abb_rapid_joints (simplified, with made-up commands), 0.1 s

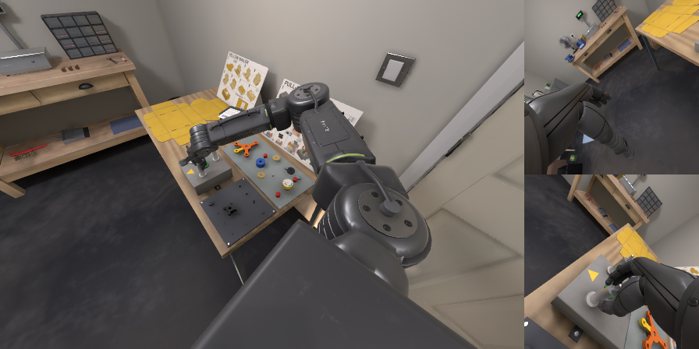R joints 92 51 -110 99 49 -54 71, 597 -247 113, 3 -2 -100, 100 -9 3, 27, tips 12 20 105, 20 59 105, 6 59 105, -8 34 55, -18 33 50. L joints 136 54 -119 118 85 -68 64, 502 202 342, 0 0 -100, -100 0 0, 81, tips 13 10 103, 18 -89 104, 3 -90 105, -11 -90 102, -24 -88 86. Torso joints 732. Base. Head -48 49. Camera 107 -58 591, 44 -49 -75, -74 -67 0
T_ROB_R: MoveAbsJ [91.9,51.1,-109.8,98.8,49.2,-53.8,71.4], v10, fine, tool0;
T_ROB_R: g_MoveTo 27.1;
T_ROB_R: Set_thumb [12.4,19.5,104.6];
T_ROB_R: Set_index [19.8,59.1,105.1];
T_ROB_R: Set_middle [5.5,59.3,105.5];
T_ROB_R: Set_ring [-8.3,33.9,55.3];
T_ROB_R: Set_little [-17.8,33.0,49.8];
T_ROB_L: MoveAbsJ [136.4,54.0,-119.1,118.0,84.6,-68.4,63.8], v10, fine, tool0;
T_ROB_L: g_MoveTo 80.6;
T_ROB_L: Set_thumb [12.6,10.3,103.3];
T_ROB_L: Set_index [17.7,-89.0,104.2];
T_ROB_L: Set_middle [3.3,-89.5,105.2];
T_ROB_L: Set_ring [-10.5,-90.1,102.1];
T_ROB_L: Set_little [-23.7,-87.9,85.7];
Set_torso [731.8];
Set_base [0.0,0.0,0.0];
Set_head [-48.0,48.5];

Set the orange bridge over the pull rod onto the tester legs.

T_ROB_R: MoveAbsJ [95.4,52.0,-109.3,100.3,52.8,-56.0,69.1], v150, fine, tool0;
T_ROB_R: g_MoveTo 27.7;
T_ROB_R: Set_thumb [12.6,19.7,104.6];
T_ROB_R: Set_index [20.0,59.1,105.8];
T_ROB_R: Set_middle [5.5,59.7,105.5];
T_ROB_R: Set_ring [-8.3,34.0,54.9];
T_ROB_R: Set_little [-18.4,33.1,49.1];
T_ROB_L: MoveAbsJ [136.1,54.1,-119.3,118.3,84.1,-68.2,64.1], v20, fine, tool0;
Set_torso [734.6];
Set_base [-0.1,0.0,0.0];
